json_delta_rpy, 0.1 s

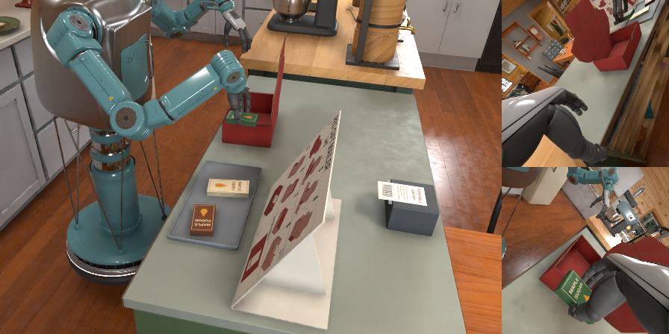R 538 -152 122, 14 6 -99, 1 100 6, 45, tips 15 16 125, 22 75 125, 4 76 125. L 392 370 142, 0 0 -100, -90 43 0, 75, tips 15 -2 124, 21 -92 126, 4 -92 125. Base. Camera 796 -1318 739, -15 82 -56, 98 21 4

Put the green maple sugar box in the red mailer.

{"right": {"position": {"x": -2.0, "y": 22.6, "z": 1.7}, "rotation": {"roll": 0.1, "pitch": 0.2, "yaw": 0.7}, "grip": 0.32}}
